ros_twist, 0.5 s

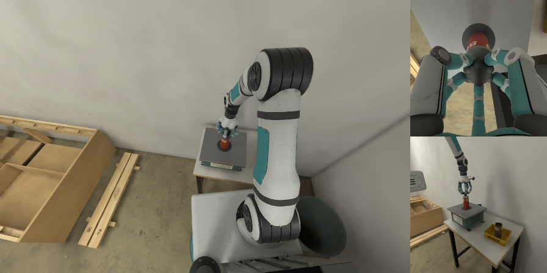R 555 -2 305, 0 0 -100, -98 -17 0, 42, tips 0 -28 145, 27 -9 145, 17 24 145, -17 24 145, -28 -9 145. Base. Camera 14 180 1061, 57 -5 -82, -9 -100 0

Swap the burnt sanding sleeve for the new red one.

twist: {linear: {x: 0.000, y: 0.000, z: 0.000}, angular: {x: 0.00, y: 0.00, z: 0.05}}
gripper: {position: 0.044}
thumb: {thumb_x: 0.000, thumb_y: -0.019, thumb_z: 0.008}
index: {index_x: 0.020, index_y: -0.014, index_z: 0.010}
middle: {middle_x: 0.024, middle_y: 0.025, middle_z: 0.017}
ring: {ring_x: -0.021, ring_y: 0.030, ring_z: 0.016}
little: {little_x: -0.033, little_y: -0.013, little_z: 0.016}
cmd_vel: {linear: {x: 0.000, y: 0.000}, angular: {z: 0.000}}
